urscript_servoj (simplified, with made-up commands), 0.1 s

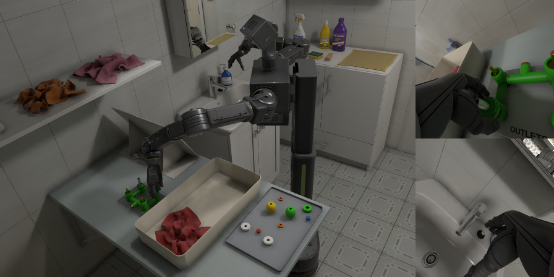R joints 92 131 -82 127 -100 64 -155, 273 -536 207, 0 0 -100, 90 -43 0, 81, tips 13 -10 103, 18 89 104, 3 90 105, -11 90 102, -24 88 86. L joints 107 42 -142 80 85 -81 138, 531 426 57, 0 0 -100, 23 -97 0, 41, tips 13 -12 105, 20 -66 106, 5 -66 105, -8 -34 55, -18 -32 50. Torso joints 741. Base. Camera -5 1449 1038, 21 -81 -55, -98 -18 -11
right: servoj([1.6130, 2.2780, -1.4359, 2.2231, -1.7503, 1.1244, -2.7030])
right: rq_move(0)
right: set_thumb([0.013, -0.010, 0.103])
right: set_index([0.018, 0.089, 0.104])
right: set_middle([0.003, 0.090, 0.105])
right: set_ring([-0.011, 0.090, 0.102])
right: set_little([-0.024, 0.088, 0.086])
left: servoj([1.8762, 0.7399, -2.4714, 1.3913, 1.4793, -1.4116, 2.4163])
left: rq_move(124)
left: set_thumb([0.013, -0.012, 0.105])
left: set_index([0.020, -0.066, 0.106])
left: set_middle([0.005, -0.066, 0.105])
left: set_ring([-0.008, -0.034, 0.055])
left: set_little([-0.018, -0.032, 0.050])
set_torso([0.741])
set_base([0.000, 0.000, 0.0000])

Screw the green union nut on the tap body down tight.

left: servoj([1.8778, 0.7431, -2.4738, 1.3966, 1.4697, -1.4039, 2.4058])
left: rq_move(141)
left: set_thumb([0.013, -0.016, 0.105])
left: set_index([0.020, -0.062, 0.106])
left: set_middle([0.005, -0.062, 0.105])
left: set_ring([-0.008, -0.034, 0.056])
left: set_little([-0.017, -0.032, 0.050])
set_base([0.000, 0.000, -0.0002])
